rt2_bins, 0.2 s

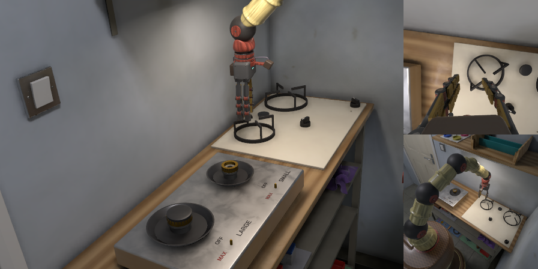R 714 -65 125, 0 1 -100, 18 -98 -1, 60. Base. Camera 86 1131 699, 51 -74 -43, -84 -53 -10

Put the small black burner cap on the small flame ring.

0 135 90 124 128 128 128 140 128 128 128
